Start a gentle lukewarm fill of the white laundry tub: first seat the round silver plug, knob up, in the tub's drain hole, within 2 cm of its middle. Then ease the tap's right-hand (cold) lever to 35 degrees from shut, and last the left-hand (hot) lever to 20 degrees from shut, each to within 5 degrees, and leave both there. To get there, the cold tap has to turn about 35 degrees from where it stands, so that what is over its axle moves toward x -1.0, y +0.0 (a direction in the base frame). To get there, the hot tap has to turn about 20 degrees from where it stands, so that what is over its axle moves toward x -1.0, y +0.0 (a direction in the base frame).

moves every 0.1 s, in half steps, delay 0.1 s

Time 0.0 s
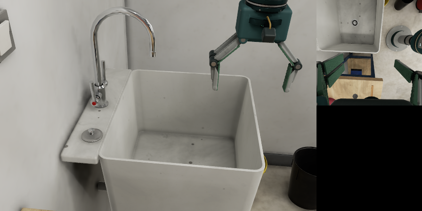C534 R557618444497600498599502489164e698466439

hold
R500500500500480500500
R500500500502446502500
R500500500502424502500
R500500500502414502485
R479508507503428506500
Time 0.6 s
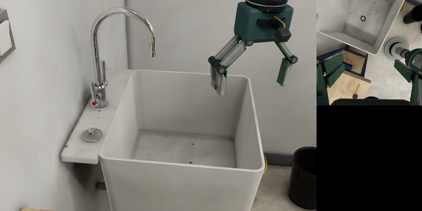C534 R557618444497600497594504533160e698466439

R450518515504456515480
R427526520503474521500
R422528522503478527480
R422526522506478531500
R424526522508480531481
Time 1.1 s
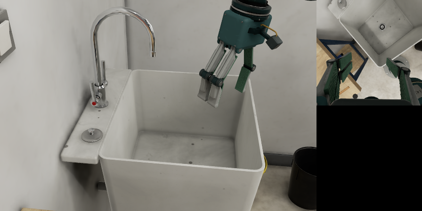C534 R541624449481598497573516566118e689466440

R422526522510480532500
R420526524510480532480
R416528523512478530500
R412530527514478528482
R408532526515476524500
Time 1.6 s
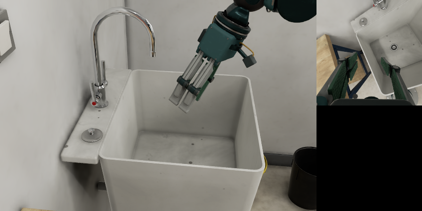C534 R518632455456590499551526582081e676468441

R404534527516476518488
R401536529517476510500
R401534529518476504491
R404534527516474500500
R402536527515474496494
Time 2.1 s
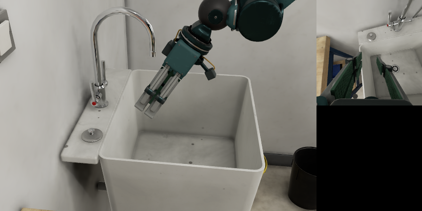C534 R491641463447585500526517595053e652476446

R403536529515474494500
R402536527513474494493
R405534528513474496500
R410534526512476500500
R427528520510484501500
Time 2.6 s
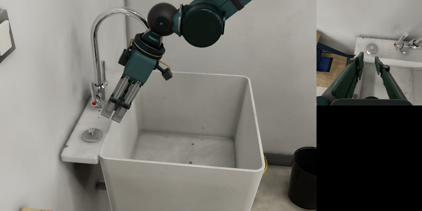C534 R465651470453588498501503600041e626490451

R448518515
R471508508502500502500
R490504503500500502497
hold
hold
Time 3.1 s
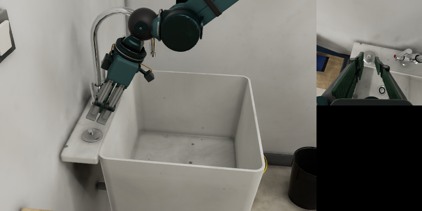C534 R455655473453588497495500600041e616497454

R500500500
hold
hold
R498504500
R488520498
R478540497
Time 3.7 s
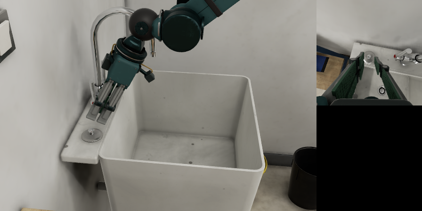C534 R455655473453588498496500600038e616497454

R474548499
R476544499
R480536499
R486526500
R494512499
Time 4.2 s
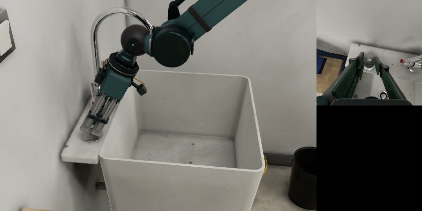C534 R448667473453588498496500600038e606505454

hold
R500500500502500500463
hold
hold
hold
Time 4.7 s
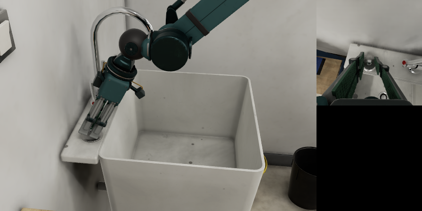C534 R447668473453588498496499600038e605506454

hold
hold
hold
hold
R512478500
R530460500500496500500
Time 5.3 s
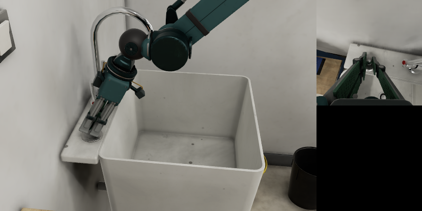C534 R448668473453588498496500600020e605506454

R561462496500490500500
R582480491498486500500
R599492485498482500500
R605506488500478498500
R603524500500474498500
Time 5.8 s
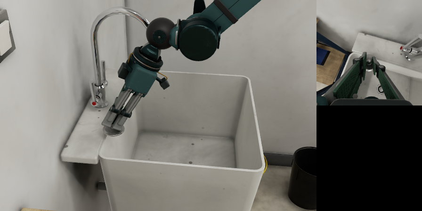C534 R468661470452587493484499599020e619495454

R597538515499472496500
R585552531497470494500
R575560544499468494500
R563566555501466494500
R557570560501466494500
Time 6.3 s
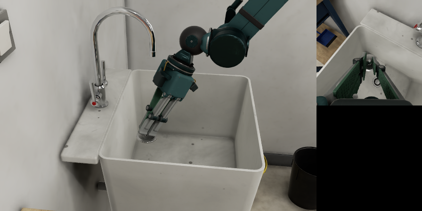C534 R492674478455587480457499590020e623493462

R552574563501466494500
R548574565501468496500
R544574566501468496500
R541576568503468496500
R542578566503468494500
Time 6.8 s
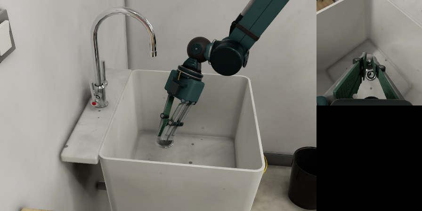C534 R506694495464587467432499573020e614505480

R542578564503468494500
R535580557503472496500
R526580544503476496500
R517568526503484496500
R506548513503492496500
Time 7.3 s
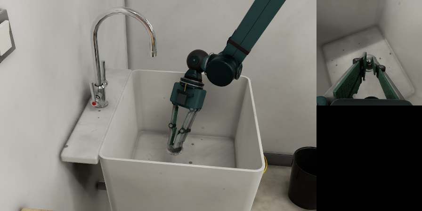C534 R516715509474587459415499553020e606522498

R501524504502496498500
hold
hold
hold
R500520500
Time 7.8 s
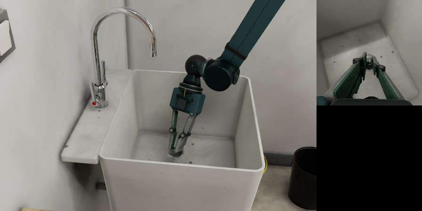C534 R516720510476588460414500551020e603528500

R500540500
R500554500
R502558500
R500564500
R500562500
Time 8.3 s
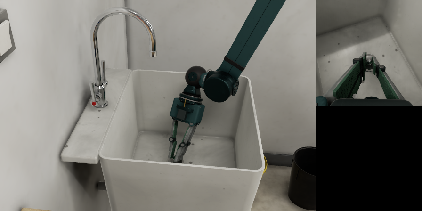C534 R516733510475588459414499551020e598536503

R500552500
R500538498
R500528500
R500520500500500498500
R500510500
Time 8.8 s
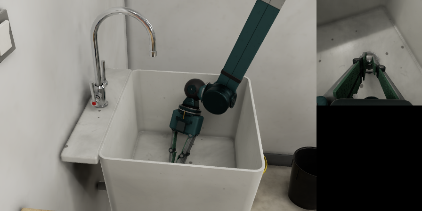C534 R516745510475588459414500551020e592548506

R500504500
hold
hold
R500502500
R500504500
R500506500
hold
hold
R500506500500500500513
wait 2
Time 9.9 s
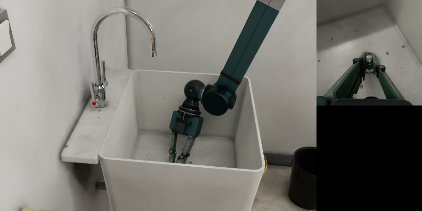C534 R516746510475588459414500551020e592549507

R500504500
hold
hold
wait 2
R500480500
R500452500
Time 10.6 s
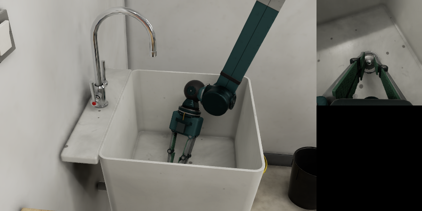C534 R516746510476588459414500551033e592549507

R500424498500504500500
R498408500500510500500
R497400504500512500500
R493398509500516502500
R483400520500522502500
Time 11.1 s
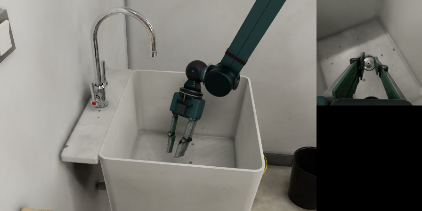C534 R516723511474588461418501557033e600531501

R476404531500528502500
R466414540499534504500
R462420545499536504500
R459428549499536504500
R459432549499538504500
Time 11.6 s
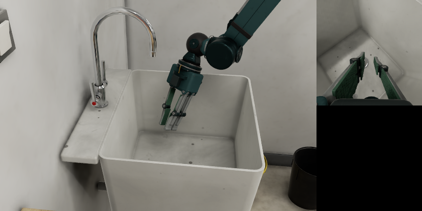C534 R508698521464589470437501578033e613513495

R457432549499538504500
R453430548499538504500
R448426545499538504500
R444422541499536504500
R441420532497532506500
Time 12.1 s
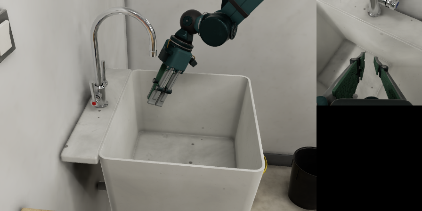C534 R495678534456588482467503594033e621504490

R438420526495528505503
R433418515493524505500
R430420507493520505500
R431420501491516505500
R430424499491514505500
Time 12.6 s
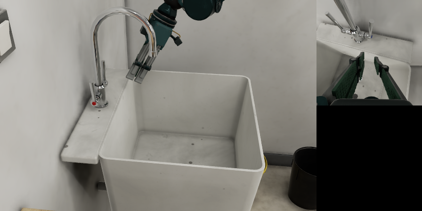C534 R477656538453587487489509599036e624500485

R426448496493510505500
R422476494495506505500
R430496497
R440504498
R454508498501502506500
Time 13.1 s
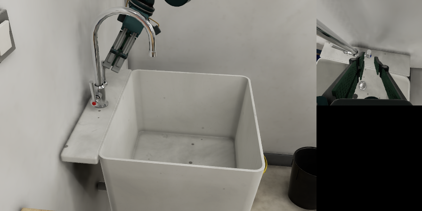C534 R458646537452587485495514599036e618504484

R466506497
R482502498
hold
hold
R500500502500500500464
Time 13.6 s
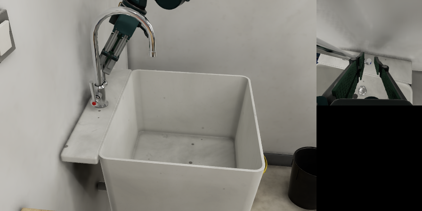C534 R452648537450586486495513599036e614507485

R500500502
hold
hold
hold
hold
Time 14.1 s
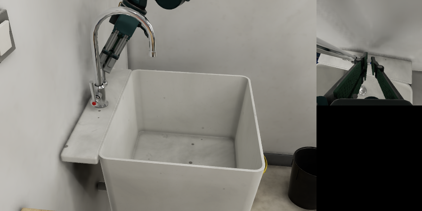C534 R452647536450586486495513599013e614507485

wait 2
R506500501501500508500
R512502502502500518500
R518504500503500525500
R520504499505500525500
R522506499505500525500
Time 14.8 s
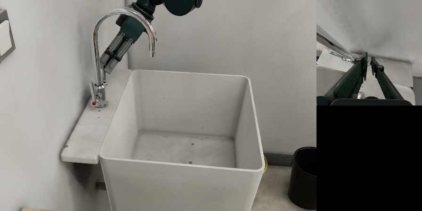C534 R454648536438578487493511599013e618504485

R525508497504500527500
R527512497504500527500
R525514497505500525500
R522514499505498523500
R518514498505500523500
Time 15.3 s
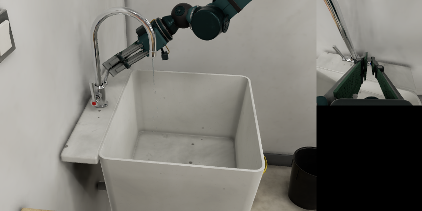C534 R460650536416554490491504600013e620503487

R516514500504500519500
R512512500502500512500
R508508501
hold
R502504502501500496500
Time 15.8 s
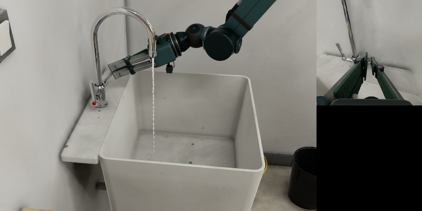C534 R463652535408537491491500600013e617508491

hold
hold
R502504502500500498523
hold
hold
